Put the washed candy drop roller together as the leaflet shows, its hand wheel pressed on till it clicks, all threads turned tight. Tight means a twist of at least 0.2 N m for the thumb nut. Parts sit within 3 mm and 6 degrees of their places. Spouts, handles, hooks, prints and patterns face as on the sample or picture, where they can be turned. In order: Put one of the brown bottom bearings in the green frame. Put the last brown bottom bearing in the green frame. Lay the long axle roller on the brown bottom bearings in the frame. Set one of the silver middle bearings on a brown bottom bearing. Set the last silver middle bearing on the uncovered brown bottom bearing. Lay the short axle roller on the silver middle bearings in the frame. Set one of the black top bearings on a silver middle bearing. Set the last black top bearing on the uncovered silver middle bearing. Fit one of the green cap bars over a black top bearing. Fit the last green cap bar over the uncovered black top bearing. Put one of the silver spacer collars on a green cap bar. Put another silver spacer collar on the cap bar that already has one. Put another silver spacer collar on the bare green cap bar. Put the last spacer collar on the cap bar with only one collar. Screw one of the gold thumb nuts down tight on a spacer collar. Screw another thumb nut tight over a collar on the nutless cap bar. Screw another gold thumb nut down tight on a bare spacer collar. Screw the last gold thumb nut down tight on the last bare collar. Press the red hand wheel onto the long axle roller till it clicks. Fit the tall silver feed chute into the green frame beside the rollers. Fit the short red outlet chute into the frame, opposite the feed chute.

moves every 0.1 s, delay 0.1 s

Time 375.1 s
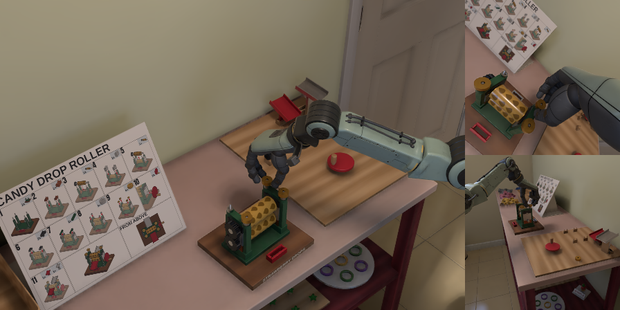C541 R519794571500600501412500547025t519535648i532579650m508578648r487552568e630761550

R500501501499468500500i500500501m500500501r500499502
R500500501499467500500t500499500i499501500r500497507
R500500501499467500500r500497508
R500500501500468500500m501501501r500498508
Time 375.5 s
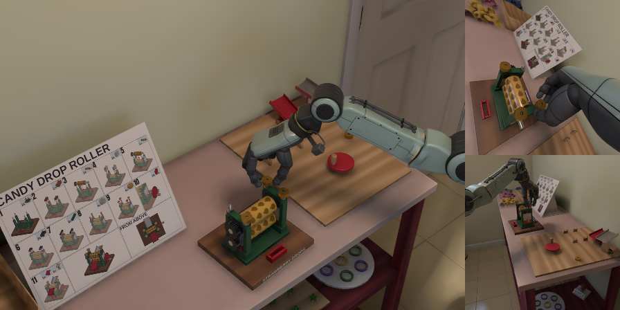C541 R519794571500600501400500498025t519534648i531579650m508578649r487550572e628760556

R500501501500467499500
R500501501499465499500t501499501r500500503
R500500501499464499500
R500500501499464499500r500500501
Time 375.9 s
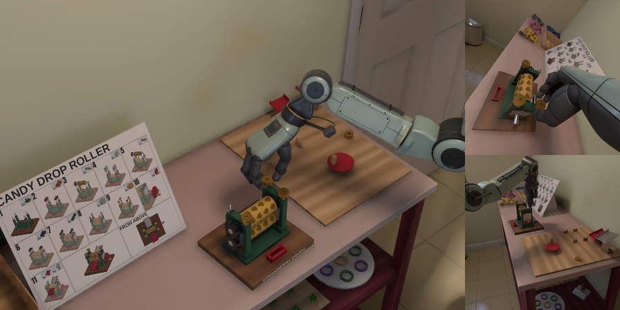C541 R519794572500600501414500448027t519533649i531579650m508579650r487549579e620754563

R499500501500464499500
R499500501500464499500
R500500500500465499500
R500499500500465499500
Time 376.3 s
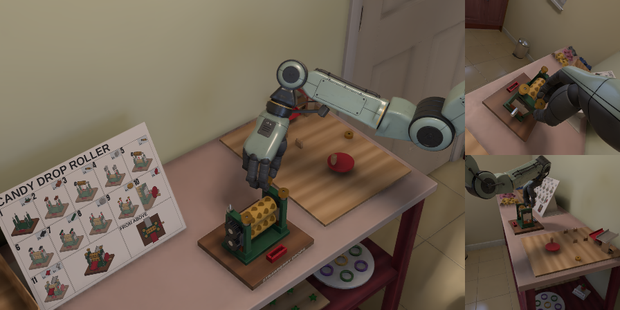C541 R518794572499600501455500411027t520533649i531579650m509579650r487549579e605743570

R500499500500466499500
R499499500500470500500
R500500500500474500500
R500499499500477499500t500504500i500497500m500496500
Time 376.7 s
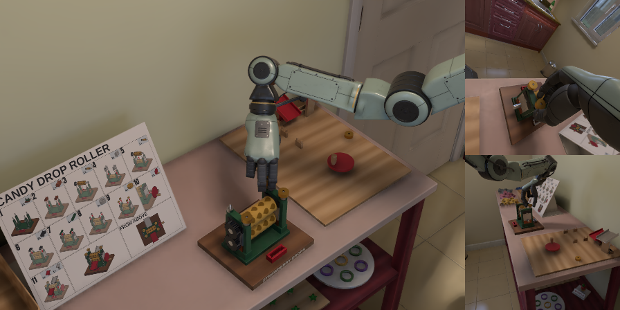C541 R518794572499600500503500400027t520533649i531579650m509579650r487549579e592729573

R499499499500480499500t500506500i500495500m500494500
R500499500500486500500t500506500m500494500
R500499500500494500500t500501499i500498500m500499499
R500500500t500512496i499496498m499495497r500500499
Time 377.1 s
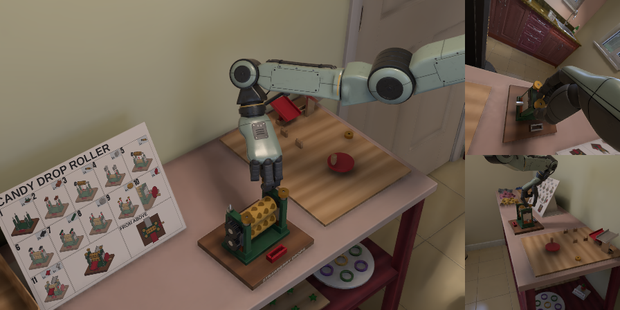C541 R518794572500600500528500404020t520536649i531576650m509574651r487549579e584718573

Rt501523492i498490496m499490495r500500496
Rt502528490i498488496m499487495
R500499500500503500500t504535486i498484495m499484493r500500496
R500499500500510500500r500500497
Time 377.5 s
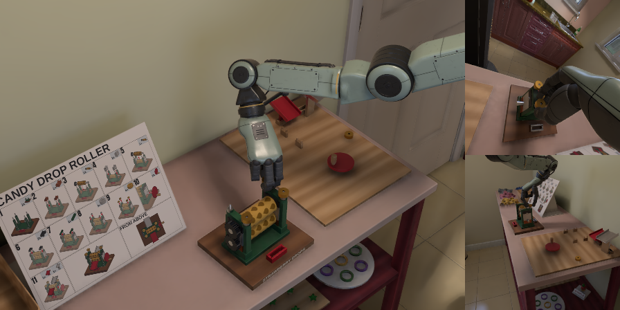C541 R518794572500600500528500404017t520538648i531575649m508573649r487549576e584718573

R501499500500516500500i497483494r500500497
R501500500500521500500t503532488i497485495m500486494r500501497
R501500500500524500500t503529489i497486495m500487494r500501497
R501500500500527500500i498486495r500501497
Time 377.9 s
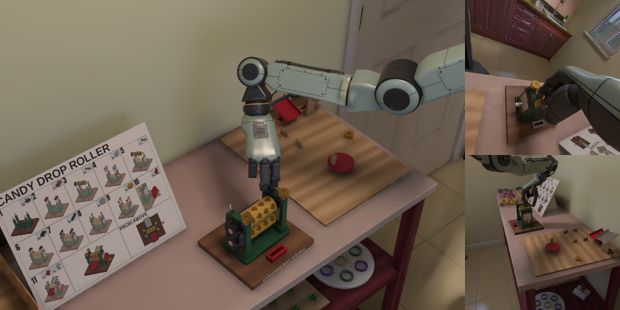C541 R518794572500600500501500400016t520539648i531575650m508573649r487549572e594732573

R501500499500530500500t502526490i498487496m500488495r500501497
R501500499500533501500t502523492i498489497m500490496
R501500499500535501500t502522493i498490497r500501498
R501500499500535500500t502521493m499491496r500501499
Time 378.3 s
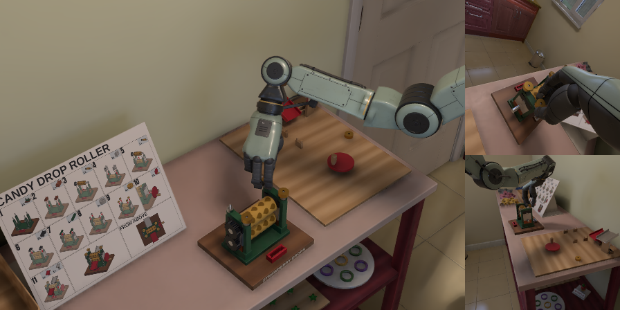C541 R518794572500600500455500411016t519538648i531575650m508573650r487550568e609746569

R501500499500536500500t502520493i498491497
R501500499501536500500t503519494m500492496
R501500499501536501500t503520493m500491496
R501500499501536501500t504523492i499489496m500489495
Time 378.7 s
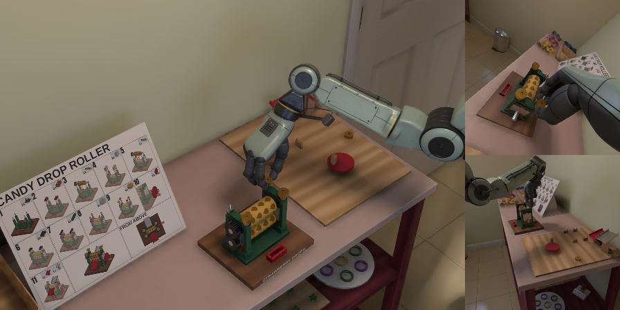C541 R519794572501600500414501448017t518538648i530575650m508574649r487551567e622756562

R501500498500534500500t504524491
R500500499500533500500t504526491i498488496m500487495
R500500498501533500500i497488496
R500499498501533500500t505527490
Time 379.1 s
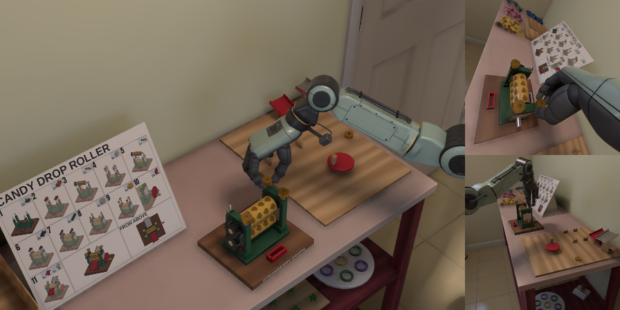C541 R519794572500600499400500499016t518539648i531574649m508574650r487551567e630760555

R500500498501532500500t505526491
R500500498501532500500t505525491
R500500498501533499500
R499500498501533499500
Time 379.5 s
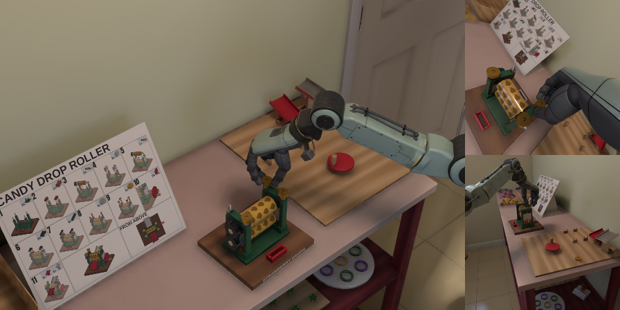C541 R519794571499600499412500547016t519539648i530575650m508574650r487551567e629761550

R499500498501533499500t504524492m499488495
R499499498501535499500
R499500498501536499500
R499500499501536499500
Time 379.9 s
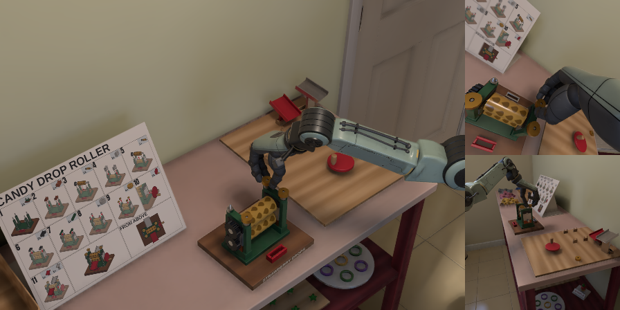C541 R519794571499600500448500586016t519539648i530575650m508574650r487551567e621757545

R499499499500531499500t502512497i499494498m500494498
R499499499500523499500t500501500i501500500m500500501
Rt500499500i500501500m500501500
R500500499501496499500
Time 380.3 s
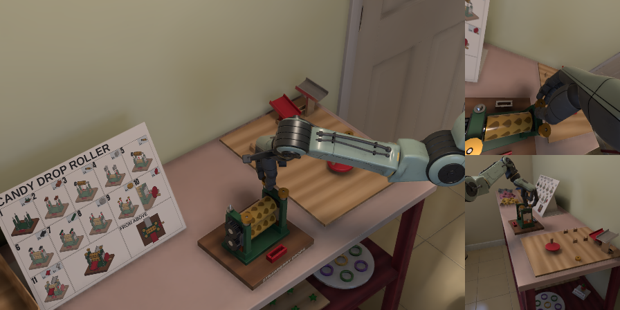C541 R518794571499600500487500599019t518537649i531576650m508575651r487551567e612752543

R500500499500482499500t501500500i499501500m500500499
R500500500500470499500t501499500i500501500m500501500
R500500500500465500500t500497500i500503500m500503500
R501500500500464500500t500497499m500502499
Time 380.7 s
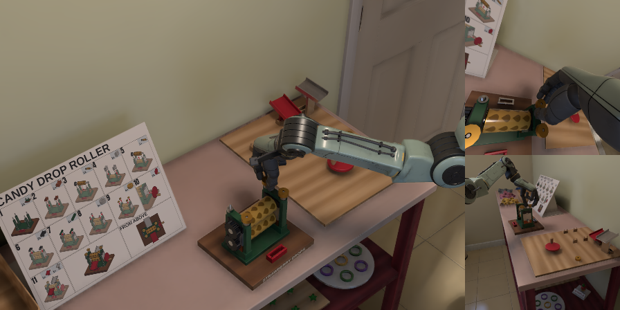C541 R518794571501600500455500589022t519536649i530578650m507577650r487551567e621757546

R501500501500465500500i500501500m500502499
R500500501500466501500i500499500m500500499
R500500501499467501500t500499501i500498500m500500501r500498505
R501501501499468500500i500499500m501500501r500499506
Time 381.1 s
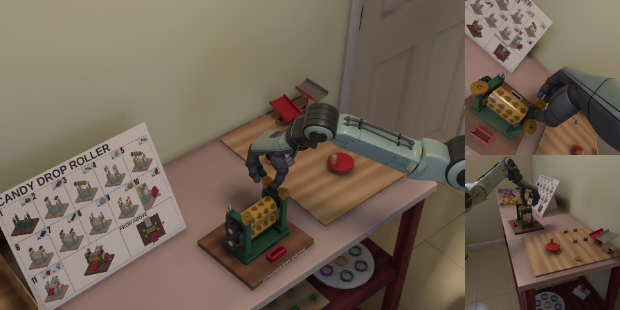C541 R519794571500600501416500554026t519534648i530579650m507579649r487551568e629760550

R501501502500468500500r500499506
R501501502500467500500r500499507
R500501501499467500500
R500500501499468499500r500499504
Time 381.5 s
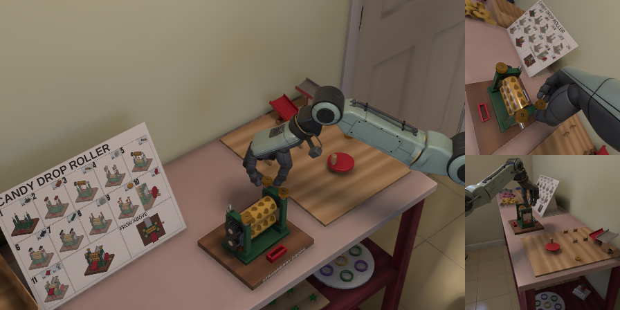C541 R519794571500600501400500506027t519533649i530579650m508579650r487549577e629760555

R499500501499468499500
R500501501499466500500t501500500r500500501
R500500501500465500500
R500500501500464499500
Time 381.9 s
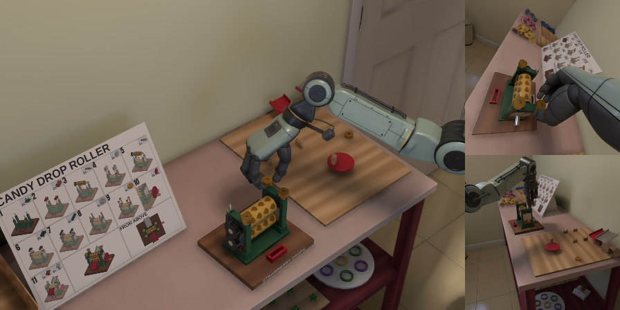C541 R519794571499600501410500456027t519533649i530579650m508579650r487548579e622756562

R499500501499464499500
R499500501499464499500
R500500501500464499500
R500499500500465499500
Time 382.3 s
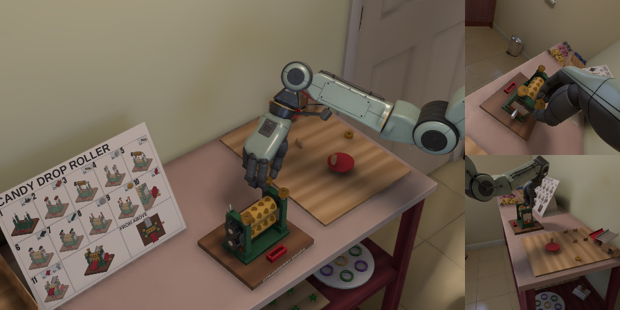C541 R518794572499600501447500415027t520533649i530579650m508579650r487549579e608745569

R500499500500466499500
R499499500500468499500
R499499500500472499500
R500499500500475500500t500502500m500498500
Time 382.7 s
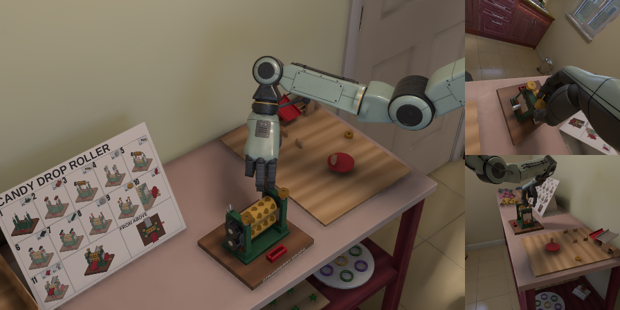C541 R518794572500600500495500400027t520533649i530579650m508579650r487549579e593730573

R500500500500478500500t500505500i500496500m500495500
R500500500501481500500t500506500i500495500m500494500
R500499500501488500500t500505500i500495500
Rt500510497i500496499m499496498r500500499
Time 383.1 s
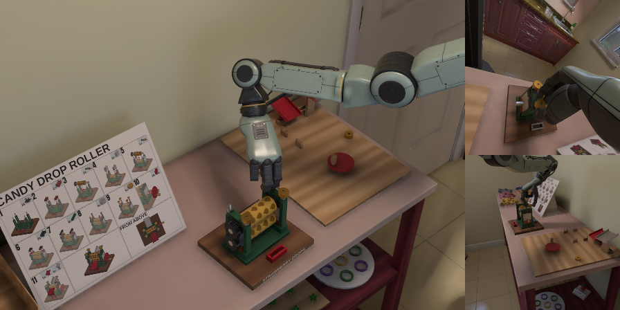C541 R518794572499600500527500404020t520536649i531576650m508575651r487549579e584718573

Rt502524492i499490496m499490495r500500497
Rt502529489i498487495m499487494r500500496
Rt502524491i498489496m500490495
R500499499500505499500t502525491i498487496m500488495r500500497
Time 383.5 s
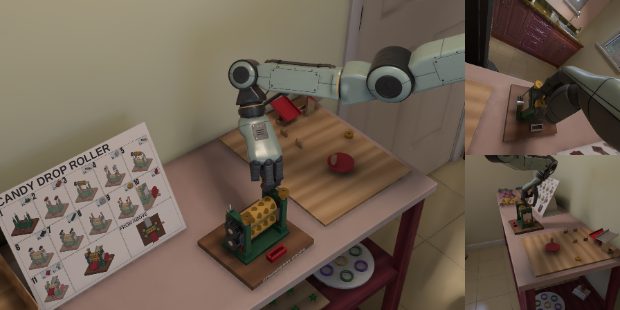C541 R518794572500600501528501404016t520539648i531575650m508574650r487549576e584718573

R500499499500512499500r500500497
R501499500499518500500t502526491r500500497
R501499500499522501500t502525491r500501497
R501499500500524500500t502524492i498489497m499489496r500501497
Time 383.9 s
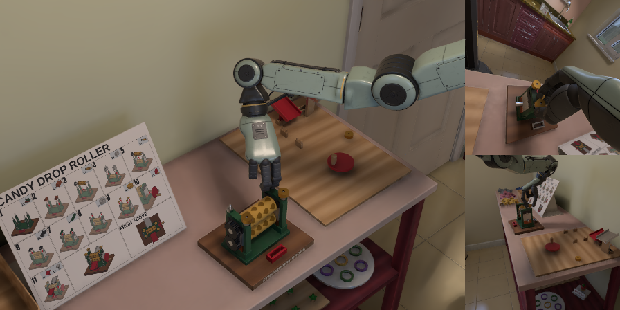C541 R518794572501600500508500400016t519538648i531575650m508574650r487549572e592729573

R501499499500527500500t503522493r500501497
R501500499500530500500t503521493i498490497m499489496r500501497
R501500499500533500500t503520494i498491497m500491496
R501500499500535500500t503518494i498492497m500492496r500501498
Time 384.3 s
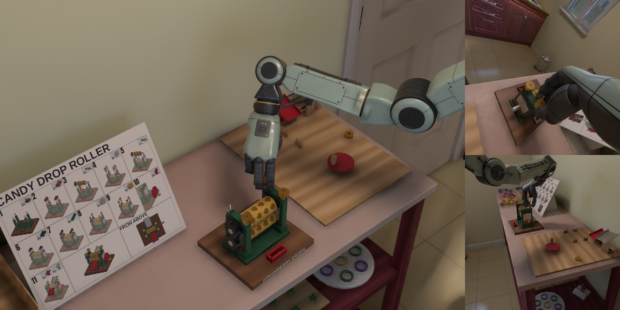C541 R518794572501600500465500406017t519538649i531574650m508573650r487550569e605743570

R501500499501536501500t503517495i498493498m500492497r499501499
R501500499501536501500m499493497
R501500499500536500500t503518495m499492497r500501500
R501500499500536500500
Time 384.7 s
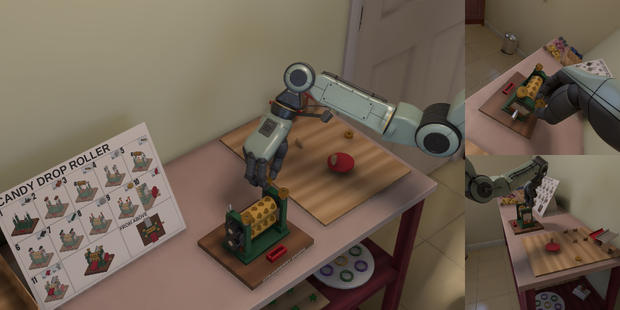C541 R519794572501600500421500439017t519538649i531575650m508574650r486551567e619754563

R501500499501535500500i499492497
R500500498501533500500
R500500498501533500500t504516495
R501499498501533500500
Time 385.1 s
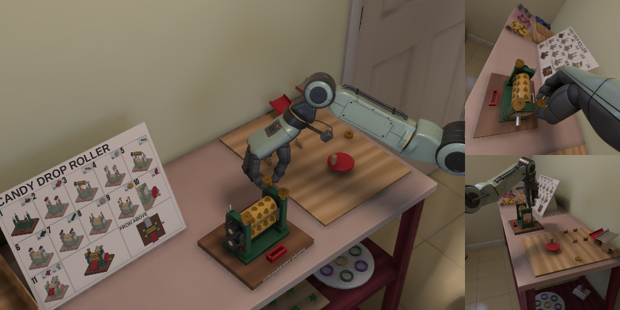C541 R519794572501600499401501488017t518538649i531574650m508574650r486552567e628759556

R500500498501533500500t504518495
R500500498501533500500t504518494i498491497m500491496
R500499498501533500500t504520494i498490497m500490496
R500500498501533500500
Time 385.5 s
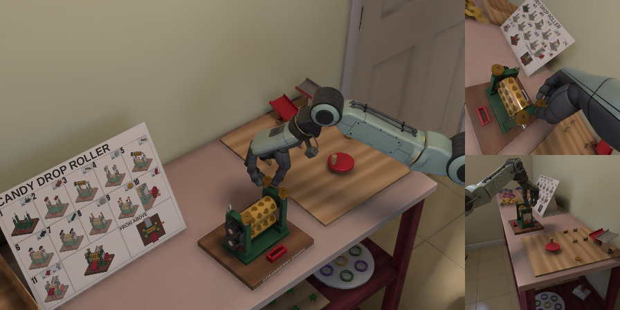C541 R519794571500600499408500539017t519538649i531575650m508574650r486552567e630761551

R499499498501532499500i498489497
R499499498501533499500
R499500498501535499500
R499499498501536499500t504519494i498490497
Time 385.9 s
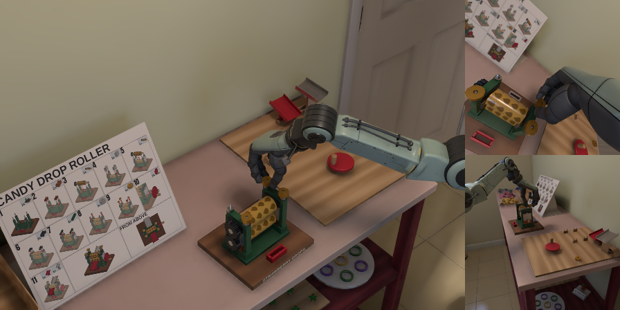C541 R519794571500600499439500579017t519539649i531575650m508574650r486552567e623758546

R499499498501536499500t503516495i498491497m500491497
R499499498501530499500t501507498i499496499m500496499
R499499499501521499500t499500500i501500500m500500499
R499499499500507499500t500499500m500500499
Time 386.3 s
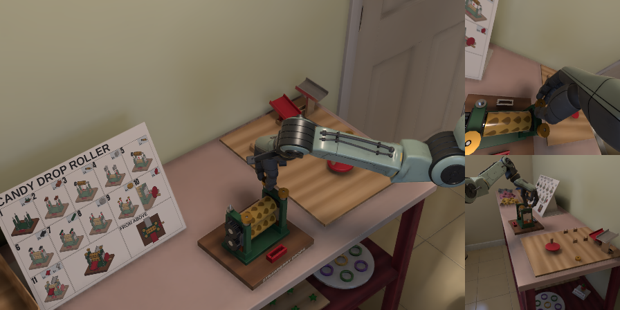C541 R519794571499600500483500599018t519538649i530576650m508575651r486552567e612752543

R500499499500493499500i500501500m500500499
R500500500500479499500t501499500m500500499
R500500500500469499500t500498500i499502500m500501500
R501500500500465500500t500496500i500504500m500503500
